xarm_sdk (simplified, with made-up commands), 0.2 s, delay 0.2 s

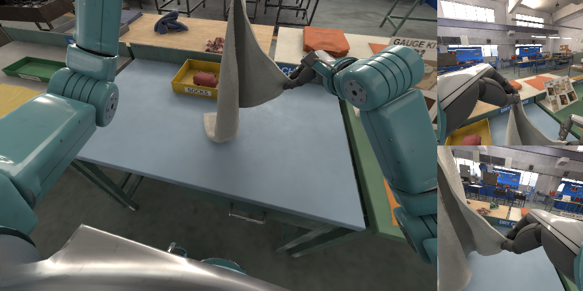R 570 -49 1126, 31 52 -80, 95 -21 23, 0, tips 16 35 125, 22 49 125, 5 48 126. L 608 112 1325, 21 -73 -65, -92 7 -38, 0, tips 15 -37 126, 22 -51 126, 3 -51 126. Base. Head 15 53. Camera 126 19 1396, 58 16 -80, 26 -97 0
right.set_servo_cartesian([569.9, -49.5, 1125.6, 163.6, -34.0, 86.6])
right.set_gripper_position(0)
right.move_thumb(15.6, 35.4, 125.5)
right.move_index(21.8, 48.6, 125.0)
right.move_middle(4.7, 47.8, 126.1)
left.set_servo_cartesian([608.4, 111.8, 1325.0, -150.0, -41.0, -115.3])
left.set_gripper_position(0)
left.move_thumb(14.6, -37.2, 125.8)
left.move_index(21.7, -51.0, 125.8)
left.move_middle(3.4, -51.1, 126.3)
base.move(0.0, 0.0, 0.0)
head.move(15.2, 52.8)

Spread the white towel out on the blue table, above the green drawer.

right.set_servo_cartesian([598.2, -80.5, 1197.7, 161.2, -26.3, 90.2])
right.set_gripper_position(1)
right.move_thumb(16.3, 50.8, 120.8)
right.move_index(20.3, 40.5, 121.7)
right.move_middle(4.4, 43.6, 123.6)
left.set_servo_cartesian([627.8, 121.6, 1356.8, -148.6, -43.1, -115.7])
left.move_thumb(15.2, -47.7, 122.7)
left.move_index(20.2, -44.7, 124.1)
left.move_middle(3.8, -48.3, 125.0)
base.move(0.1, 0.1, 0.0)
head.move(15.0, 52.9)
